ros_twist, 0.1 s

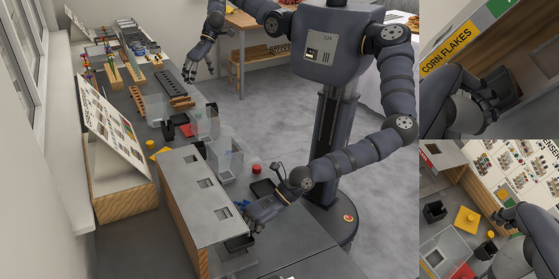R 428 -328 305, 0 0 -100, 100 0 0, 96, tips 15 -12 123, 21 106 124, 4 106 125, -13 107 122, -28 104 102. L 717 179 50, 26 -11 -96, -90 35 -28, 0, tips 15 -40 124, 23 -53 126, 6 -54 125, -10 -42 56, -22 -41 51. Base. Camera 1221 592 819, -55 -62 -56, -72 69 -5

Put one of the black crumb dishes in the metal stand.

right_twist: {linear: {x: 0.000, y: 0.000, z: 0.000}, angular: {x: 0.00, y: 0.00, z: 0.00}}
right_gripper: {position: 0.096}
right_thumb: {thumb_x: 0.000, thumb_y: 0.000, thumb_z: 0.000}
right_index: {index_x: 0.000, index_y: 0.000, index_z: 0.000}
right_middle: {middle_x: 0.000, middle_y: 0.000, middle_z: 0.000}
right_ring: {ring_x: 0.000, ring_y: 0.000, ring_z: 0.000}
right_little: {little_x: 0.000, little_y: 0.000, little_z: 0.000}
left_twist: {linear: {x: 0.000, y: 0.000, z: 0.000}, angular: {x: 0.00, y: 0.00, z: 0.00}}
left_gripper: {position: 0.000}
left_thumb: {thumb_x: 0.000, thumb_y: 0.000, thumb_z: 0.000}
left_index: {index_x: 0.000, index_y: 0.000, index_z: 0.000}
left_middle: {middle_x: 0.000, middle_y: 0.000, middle_z: 0.000}
left_ring: {ring_x: 0.000, ring_y: 0.000, ring_z: 0.000}
left_little: {little_x: 0.000, little_y: 0.000, little_z: 0.000}
cmd_vel: {linear: {x: 0.000, y: 0.000}, angular: {z: 0.00}}
